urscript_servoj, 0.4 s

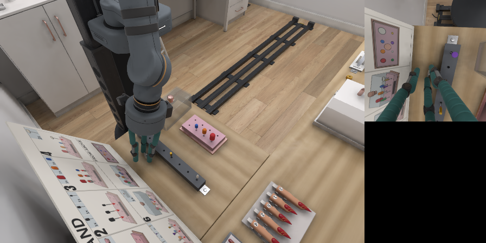R joints 7 28 40 117 -46 25 -53, 476 -281 22, -5 -25 -97, -75 65 -12, 31. Torso joints 713. Base. Camera 805 -410 577, -46 42 -78, 71 70 -4
servoj([0.1166, 0.4846, 0.6952, 2.0453, -0.7970, 0.4420, -0.9223])
rq_move(193)
set_torso([0.713])
set_base([0.000, 0.000, 0.0000])

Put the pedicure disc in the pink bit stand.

servoj([0.1164, 0.4873, 0.6954, 2.0472, -0.8005, 0.4388, -0.9193])
rq_move(225)
